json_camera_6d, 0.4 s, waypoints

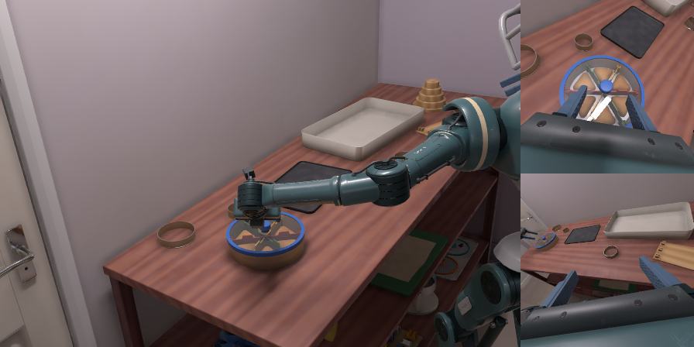R 788 -274 1772, -84 38 39, 26 -36 90, 110. L 5 114 1442, 12 29 95, 99 -1 -13, 70. Base. Camera 864, -7 -89 -44
{"right": {"position": [0.788, -0.274, 1.772], "rotation": [-0.479, -0.854, -0.204, 0.259, -0.360, 0.897], "gripper": 0.110}, "left": {"position": [0.005, 0.114, 1.442], "rotation": [0.029, -0.957, 0.288, 0.992, -0.008, -0.126], "gripper": 0.070}, "base": [0.000, 0.000, 0.000]}

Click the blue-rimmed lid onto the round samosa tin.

{"right": {"position": [0.788, -0.274, 1.772], "rotation": [-0.479, -0.854, -0.204, 0.259, -0.360, 0.897], "gripper": 0.110}, "left": {"position": [0.001, 0.106, 1.410], "rotation": [0.029, -0.958, 0.287, 0.992, -0.008, -0.128], "gripper": 0.070}, "base": [0.000, 0.000, 0.000]}
